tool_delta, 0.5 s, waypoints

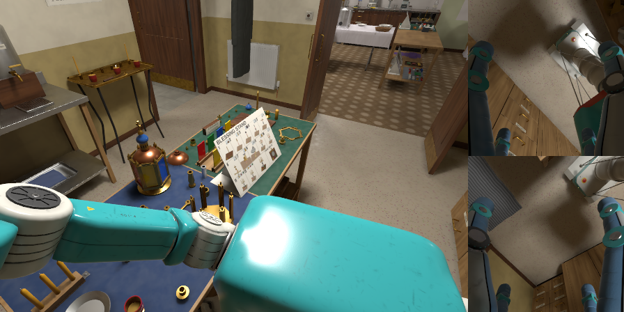R -212 348 -56, 0 100 0, 93 0 -36, 126, tips 0 -73 123, 72 0 123, 0 72 123, -72 0 123. L 107 400 -150, 0 100 0, -93 0 36, 126, tips 0 73 123, 73 0 123, 0 -73 123, -73 0 123. Base. Camera 1645, 0 60 80, 100 1 0

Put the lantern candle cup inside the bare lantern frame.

R500500500t500500500i500500500m500500500r500500500 L500500500 B355503488
